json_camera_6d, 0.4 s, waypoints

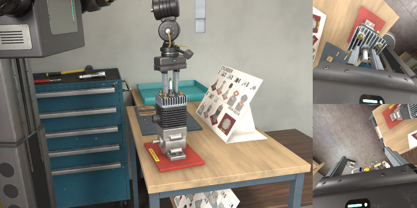R 99 -179 655, 4 96 29, 12 -29 95, 110. L 53 -55 1047, 3 96 28, -85 18 -49, 32. Base. Camera 518, -4 -96 -29
{"right": {"position": [0.099, -0.179, 0.655], "rotation": [-0.992, 0.001, 0.122, 0.117, -0.290, 0.950], "gripper": 0.110}, "left": {"position": [0.053, -0.055, 1.047], "rotation": [0.523, 0.227, -0.822, -0.852, 0.175, -0.493], "gripper": 0.032}, "base": [0.000, 0.000, 0.000]}

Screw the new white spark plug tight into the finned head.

{"right": {"position": [0.099, -0.179, 0.656], "rotation": [-0.992, 0.002, 0.123, 0.117, -0.290, 0.950], "gripper": 0.110}, "left": {"position": [0.052, -0.055, 1.047], "rotation": [0.991, 0.000, -0.133, -0.127, 0.292, -0.948], "gripper": 0.032}, "base": [0.000, 0.000, 0.000]}
